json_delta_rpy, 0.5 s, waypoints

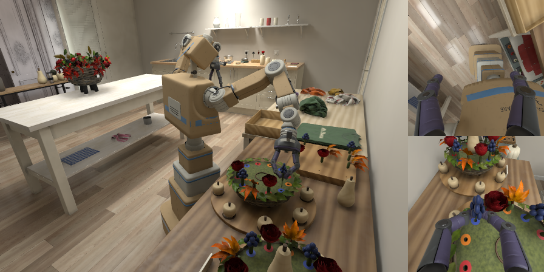R -18 -768 173, -59 -49 -64, -64 77 0, 2, tips 0 -8 145, 0 10 145. L 251 130 315, 0 0 -100, 0 -100 0, 126, tips 0 75 146, 0 -74 147. Base. Camera -580 -1238 648, 43 80 -42, 87 -48 -4

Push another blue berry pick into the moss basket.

{"right": {"position": {"x": -0.4, "y": -3.1, "z": -11.2}, "rotation": {"roll": 0.0, "pitch": 0.0, "yaw": 0.1}, "grip": 0.00, "thumb": {"thumb_x": 0.0, "thumb_y": 10.7, "thumb_z": -5.3}, "index": {"index_x": 0.0, "index_y": -16.3, "index_z": -7.7}}, "left": {"position": {"x": -0.1, "y": 0.0, "z": 0.1}}, "base": {"forward": 0.2, "left": 0.0, "turn_left": 0.0}}
